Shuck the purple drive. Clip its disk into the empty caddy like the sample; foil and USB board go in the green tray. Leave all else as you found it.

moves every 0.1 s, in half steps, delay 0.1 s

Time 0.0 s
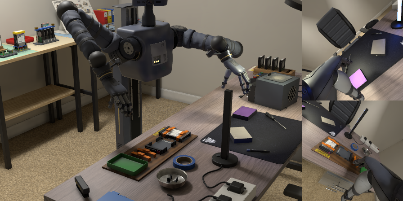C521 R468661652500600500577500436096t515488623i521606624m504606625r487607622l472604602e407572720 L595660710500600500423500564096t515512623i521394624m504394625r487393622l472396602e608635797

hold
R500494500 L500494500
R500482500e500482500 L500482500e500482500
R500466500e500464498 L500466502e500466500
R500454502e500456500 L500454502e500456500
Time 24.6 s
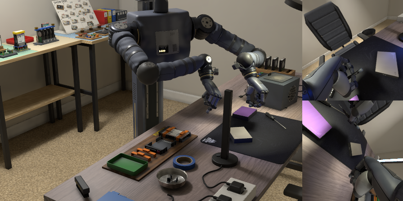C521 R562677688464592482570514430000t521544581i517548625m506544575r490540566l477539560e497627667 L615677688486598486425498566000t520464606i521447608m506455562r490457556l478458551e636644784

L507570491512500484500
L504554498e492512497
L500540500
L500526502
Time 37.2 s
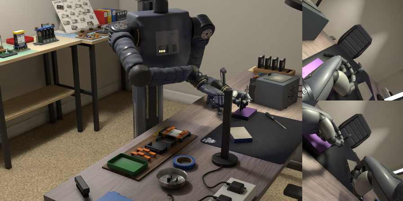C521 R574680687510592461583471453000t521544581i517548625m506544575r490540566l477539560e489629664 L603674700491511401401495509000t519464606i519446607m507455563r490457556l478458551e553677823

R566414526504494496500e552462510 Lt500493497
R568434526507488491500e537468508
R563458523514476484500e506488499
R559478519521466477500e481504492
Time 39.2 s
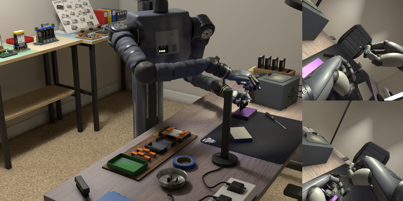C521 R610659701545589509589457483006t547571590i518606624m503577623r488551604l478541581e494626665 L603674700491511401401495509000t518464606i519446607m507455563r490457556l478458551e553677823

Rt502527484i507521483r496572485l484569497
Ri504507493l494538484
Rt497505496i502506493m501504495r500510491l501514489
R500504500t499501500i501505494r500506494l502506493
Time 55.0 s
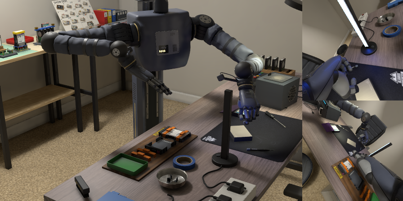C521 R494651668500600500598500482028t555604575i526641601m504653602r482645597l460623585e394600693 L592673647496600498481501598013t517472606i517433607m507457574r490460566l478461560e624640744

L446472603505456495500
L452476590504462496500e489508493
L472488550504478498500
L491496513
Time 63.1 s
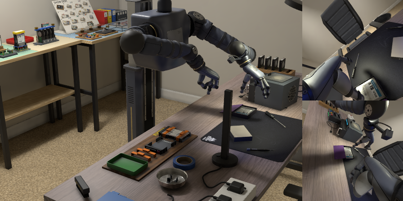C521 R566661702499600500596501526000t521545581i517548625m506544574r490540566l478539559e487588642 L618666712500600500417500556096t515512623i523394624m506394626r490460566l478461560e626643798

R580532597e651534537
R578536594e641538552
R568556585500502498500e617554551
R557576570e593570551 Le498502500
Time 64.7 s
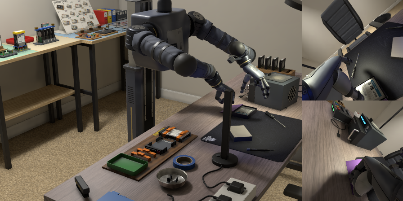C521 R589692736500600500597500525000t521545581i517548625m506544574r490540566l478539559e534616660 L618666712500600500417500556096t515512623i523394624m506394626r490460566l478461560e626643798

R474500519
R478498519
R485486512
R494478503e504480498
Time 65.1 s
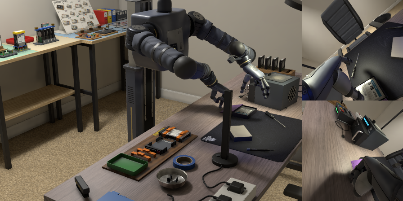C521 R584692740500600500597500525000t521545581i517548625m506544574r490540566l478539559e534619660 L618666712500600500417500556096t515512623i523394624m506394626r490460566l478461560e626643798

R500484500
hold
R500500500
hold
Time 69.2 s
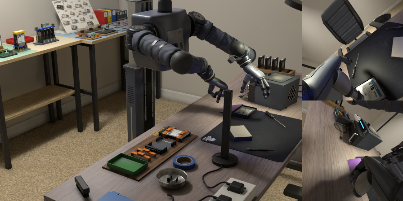C521 R579682734500600500597500525000t521545581i517548625m506544574r490540566l478539559e528611655 L619667713500600500417501556096t515512623i523394624m506394626r490460566l478461560e626644799

R454454415500508500500e390446455 L496554619478500468500
R455462409500508500500e374450460 L495556611478500470500
R454464403500508502500 L494552567488502481500
R454466403500510502500 L495548525
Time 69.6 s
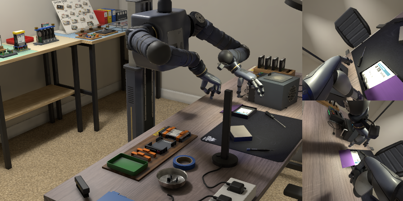C521 R569672715501600500598499520000t521545581i517548625m506544574r490540566l478539559e504599644 L619677735522596485420526554096t515512623i523394624m506394626r490460566l478461560e623647829

R454466403500510500500 L498544500
R455466405498510500500 L497536492
R456464404498510502500 L490520487e498512480
R459466412500508502500 L486506482
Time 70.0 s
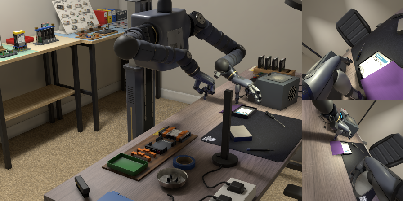C521 R559664694501600500599499513000t521545581i517548625m506544574r490540566l478539559e473593643 L618687738524596483421529554096t515512623i523394624m506394626r490460566l478461560e619649834

R474480447 L485500474
L481500472t501500500
R502500498 L478500468
L476500465
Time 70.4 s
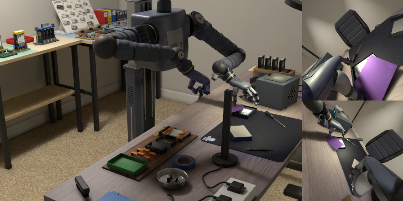C521 R553659681500600500600500509000t521545581i517548625m506544574r490540566l478539559e457594646 L614687732524596484421529554096t515512623i523394624m506394626r490460566l478461560e619653827

L471498461
L471498459e492516447
L473500461e492514449
L473500463e486516451
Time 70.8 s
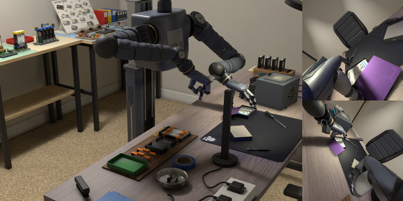C521 R553659681500600500600500509000t521545581i517548625m506544574r490540566l478539559e457594646 L608687724524596484421529554096t515512623i523394624m506394626r490460566l478461560e617658816

R500500502 L471500461e484516452
L473500461e484512452
L476502467e485510459
L481502472e486508467
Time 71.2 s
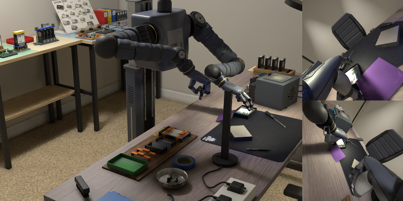C521 R553659682500600500600500509000t521545581i517548625m506544574r490540566l478539559e457594646 L602687715524596484421529554096t515512623i523394624m506394626r490460566l478461560e614661805

L488492481e493504475
L497478492500500502500e500496484
L515470504507500511500e512486497
L530470515514500520500e523478505
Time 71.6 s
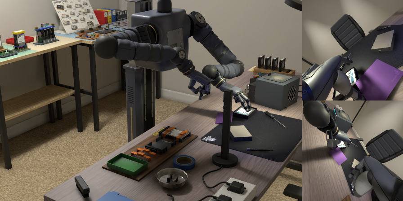C521 R553659682500600500600500509000t521545581i517548625m506544574r490540566l478539559e457594646 L599686711524596484421529554096t515512623i523394624m506394626r490460566l478461560e612662799

L545482521520500530500e526476515
L549494520522500534500e524476517
L532498512515500522500
hold
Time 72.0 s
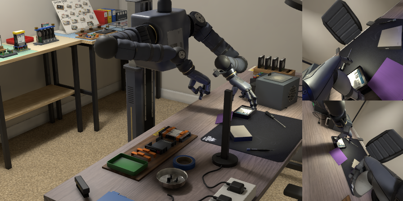C521 R553659682500600500600500509000t521545581i517548625m506544574r490540566l478539559e457594646 L607682715504600498418504556096t515512623i523394624m506394626r490460566l478461560e617657802

hold
hold
L500500502
hold
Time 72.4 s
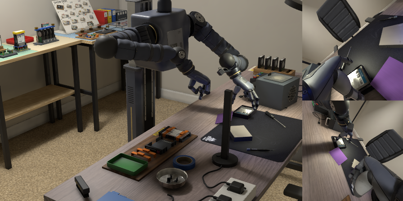C521 R553659681500600500600500509000t521545581i517548625m506544574r490540566l478539559e457594646 L608682716500600500418500557096t515512623i523394624m506394626r490460566l478461560e618656802

hold
hold
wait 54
L500518498500498500500t500495502i500506502m500505500
L500534498i500506502
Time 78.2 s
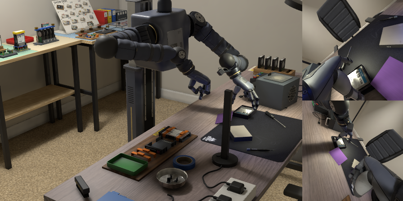C521 R553659682500600500600500509000t521545581i517548625m506544574r490540566l478539559e457594646 L608682716500600500417500557096t515512623i523394624m506394626r490460566l478461560e618656802

L500534500i500504501
L502528500t500493501m500499500
L500524500t500482503i500506502m500505501r500500498l501499498
L500520500t500496501i500502500m500503500r500500499l501500500
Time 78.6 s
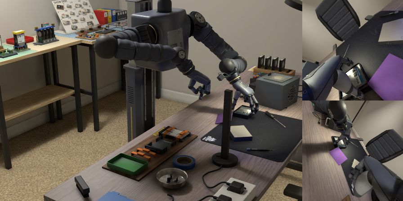C521 R553659682500600500600500509000t521545581i517548625m506544574r490540566l478539559e457594646 L608688716500600500417500556092t516506625i523400626m506398626r490460566l478461560e616658804

L500512500t500488501i500507501m500509500r500500498l500500498
L500504500500498500500t500510497i501496498m500498499r500500501l500500501
L500500500t499512497
Lt499513497
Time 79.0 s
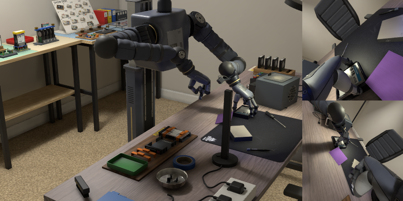C521 R553659682500600500600500509000t521545581i517548625m506544574r490540566l478539559e457594646 L608691716500600500417500555079t515498626i523405626m506404626r490460565l478461558e615659805

Lt500498500i500504500m500505500
Lt500493500i500506500m500505500
Lt500493500i500506500m500505500
Lt500494500i500506500m500505500
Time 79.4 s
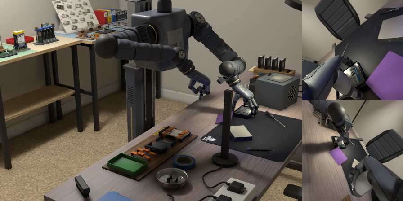C521 R553659682500600500600500509000t521545581i517548625m506544574r490540566l478539559e457594646 L608691716500600500417500555085t515504624i524405625m506404625r490460566l479461559e615659804

Lt500493500i500506500m500505500
Lt500493500i500501500m500505500
Lt500491501i499505501
Lt501471498i499516500m500514498r500500498l500500498
Lt503453491i498526498m499523496r500500497
Lt504447487i498529497m499526495r500500497l501500497
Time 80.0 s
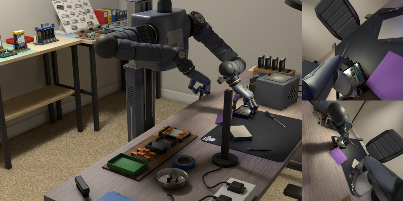C521 R553659682500600500600500509000t521545581i517548625m506544574r490540566l478539559e457594646 L608691716500600500417500555073t515497624i524409625m506409625r490460565l478461559e615659804

Lt504446486i498530496m499527494r500500497
Li498530497r500500497l501499498
Lr500500497l501499498
Lt505447486r500500497l500500498
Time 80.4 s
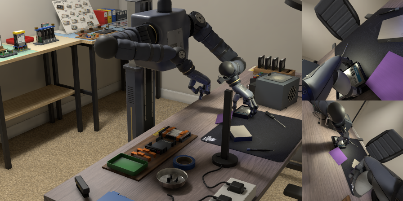C521 R553659682500600500600500509000t521545581i517548625m506544574r490540566l478539559e457594646 L608691716500600500417500555072t514496625i524410625m506409625r490460562l479460556e615659804

Ll500500498
Lr500499497l500500498
hold
R504498504500502500500 L502500502l500499498
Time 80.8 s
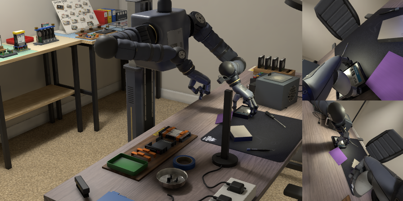C521 R553659682500600500600500509000t521545581i517548625m506544574r490540566l478539559e457594646 L608691716500600500417500555072t515496625i524410625m506409625r490459558l479460553e615659804

R522484520498502498500e537478492 L511496505
R543470537496502496500e567464486 L517492510t504447486m500527495r500499499l500499499
R556464546496502496500e585458488 L515484510
R556462548496502496500 L509470507496500502500
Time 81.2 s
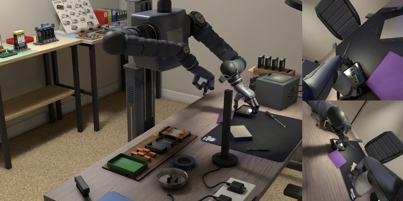C521 R559655687501600498600499508000t521545581i517548625m506544574r490540566l478539559e465589644 L611690717500600500417500555072t515496625i524410625m506409625r490459556l478459551e616658806

R554462546496502496500 L510444513481500512500r499498499
R552464546495502495500 L514422520465500524500e517478577
R552464548495502495500 L519416528457500529500e515472595
R554462548496502496500 L521418528455500529500e507474596
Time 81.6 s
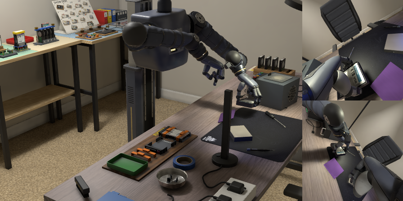C521 R571647697504600495600496506000t521545581i517548625m506544574r490540566l478539559e485581644 L613677720488598481417500555072t515496625i524410625m506409625r490457556l478459551e619655815

R554462546494504497500 L519426524457500529500e499476593
R554464544 L516434520457500529500e492476590
R552464544496502496500 L514440520457500529500
R552464546495502495500 L514442520455500529500
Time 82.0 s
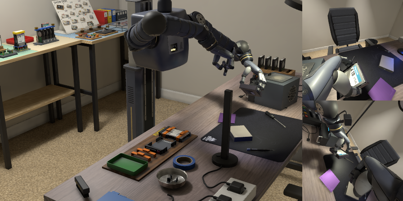C521 R584639707506599491600494504000t521545581i517548625m506544574r490540566l478539559e503572650 L616661724468581451417500555072t514496625i524410625m506409625r490457556l478459551e619650835

R554464546495502495500e565466541 L514442520455500529500
R554464546496502496500 L514442518457500529500
R552462546494502497500 L514442518457500529500
R552464544496502496500 L512446517457500529500
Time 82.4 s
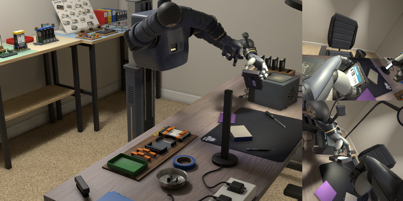C521 R596630718509599487600492503000t521545581i517548625m506544574r490540566l478539559e518565659 L619647727452552429417500555071t514495625i524410625m506409625r490457556l478459551e614644851

R554464544496502496500 L510458513461500525500
R554464546496502496500e547476555 L507474509464500522500
R554464546495502495500e543474557 L505484507468500520500
R552462546495502495500 L505492505472500519500
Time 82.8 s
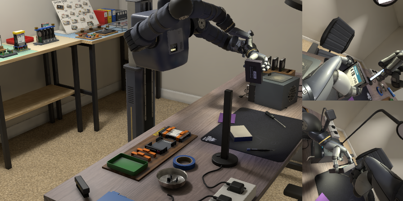C521 R608622728511598483599489502000t521545581i517548625m506544574r490540566l478539559e529560670 L620638730446520418417500556071t513495625i524410625m506409625r490457556l478459551e610641860

R552462544496502496500 L502496502474500519500t507447486
R551468542494502497500 L502496502474500517500
R550492534496502496500 L500494502474500517500
R543514523496502496500 L500496504476500517500
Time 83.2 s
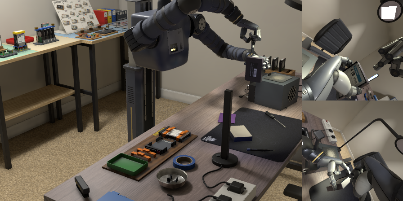C521 R619615737513597479599487500000t521545581i517548625m506544574r490540566l478539559e538557682 L621636730445495417417500555071t514496625i524410625m506409625r490457556l478459551e603651858

R525516509e524520515 L500498502485500510500
hold
L498498498
R498498500
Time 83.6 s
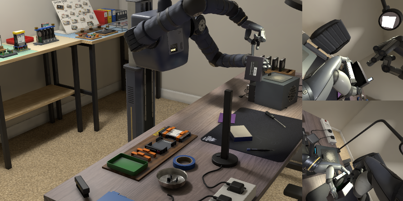C521 R624618739514596477599486500000t521545581i517548625m506544574r490540566l478539559e544560687 L622636731446484418417500555072t515496625i524410625m506409625r490457556l478459551e593663853

hold
hold
hold
hold
R485528490e503528473
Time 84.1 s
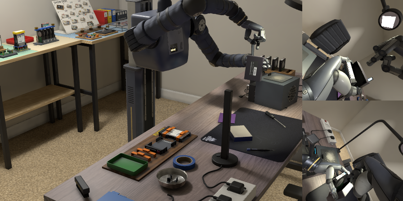C521 R624618739514596477599486500000t521545581i517548625m506544574r490540566l478539559e544560687 L622635731445484418417500555072t515496625i524410625m506409625r490457556l478459551e593663853

R471554479e503544457
R480552480
R494540487
R501534494
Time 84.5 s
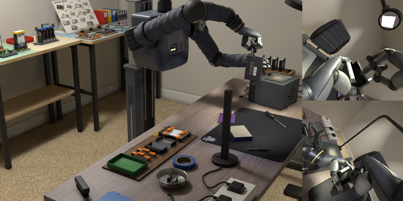C521 R620626736514596477599486500000t521545581i517548625m506544574r490540566l478539559e544566681 L622635731445484418417500555072t515496625i524410625m506409625r490457556l478459551e593663853

R503530494502500500500 L500500502502500498500
R499518490507500495500 L498500496513500490500
R494510485513500490500t500499500 L495498493524500485500
R490508485517500488500 L495498495530500480500
